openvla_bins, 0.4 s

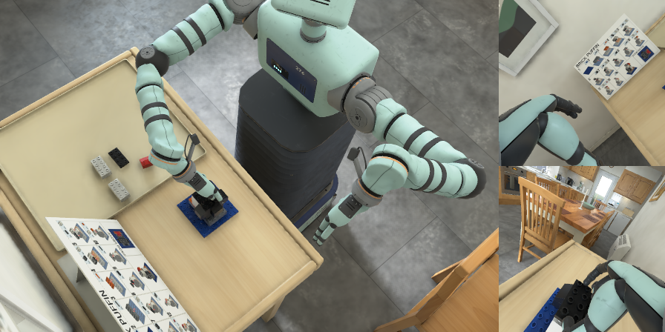R -101 69 1489, 19 23 95, 65 70 -30, 36, tips 14 6 95, 13 72 96, 5 38 53. L 183 129 1189, -7 44 89, 72 -60 35, 81, tips 13 10 103, 18 -89 104, 3 -90 105. Base. Camera 2324, 7 -45 -89

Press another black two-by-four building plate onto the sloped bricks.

127 130 132 128 128 128 66 128 128 128 128 128 128 128 128 128 128 128 128 128 128 128 255 128 128 128 128 128 128 128 128 128 128 128 128
